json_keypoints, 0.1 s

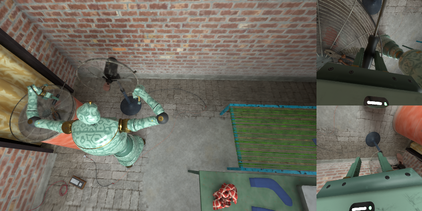R 343 -311 1200, 20 21 -96, -28 95 15, 50. L 377 534 1148, 1 -30 -95, -34 -90 28, 30. Base. Camera -260 -539 2359, 40 3 -91, -1 -100 -4
{"right": {"points": [318.6, -336.4, 1314.8, 352.5, -344.6, 1194.8, 333.2, -278.2, 1205.2]}, "left": {"points": [375.6, 570.5, 1262.0, 368.3, 511.9, 1154.7, 385.5, 556.7, 1140.6]}, "base": [0.0, 0.0, 0.000]}

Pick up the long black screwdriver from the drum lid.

{"right": {"points": [329.1, -350.9, 1304.3, 372.5, -349.2, 1187.2, 346.7, -285.5, 1199.4]}, "left": {"points": [376.7, 535.2, 1270.8, 370.7, 477.1, 1165.5, 379.8, 493.2, 1158.0]}, "base": [-0.1, 0.1, 0.000]}
